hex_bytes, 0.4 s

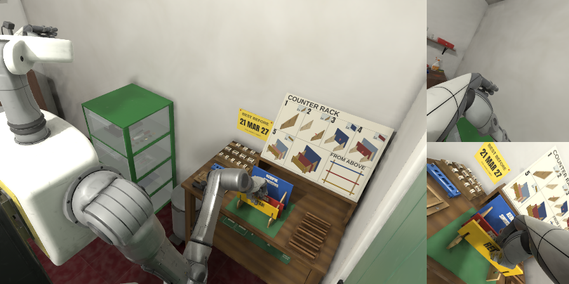R 220 847 741, 29 95 -9, 59 -11 80, 1, tips 17 41 134, 26 57 136, 7 58 135, -11 47 60. L -559 350 1044, 75 35 57, 52 23 -82, 104, tips 9 10 133, 25 -112 135, 6 -113 135, -11 -113 131. Base. Camera 947, 3 61 80, 100 -5 0

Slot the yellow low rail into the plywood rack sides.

8487DC905800800800FEA800800800800800800800800800800800800800800800800800800000800800800800800800800800800800800800800800800
